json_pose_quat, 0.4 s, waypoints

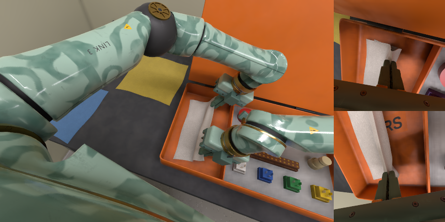R 330 6 54, -4 35 -93, 15 -92 -36, 2. L 514 36 53, -7 35 -93, 14 -92 -36, 2. Base. Head 29 57. Camera 146 33 514, 47 26 -84, 48 -88 0
{"right": {"position": [0.330, 0.006, 0.054], "rotation": [0.180, -0.981, -0.077, 0.009], "gripper": 0.002}, "left": {"position": [0.514, 0.036, 0.053], "rotation": [0.180, -0.981, -0.074, 0.021], "gripper": 0.002}, "base": [0.000, 0.000, 0.000], "head": [0.499, 1.000]}

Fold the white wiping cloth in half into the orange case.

{"right": {"position": [0.333, -0.013, 0.035], "rotation": [0.217, -0.973, -0.076, 0.014], "gripper": 0.001}, "left": {"position": [0.517, 0.017, 0.034], "rotation": [0.218, -0.973, -0.072, 0.019], "gripper": 0.000}, "head": [0.498, 1.000]}
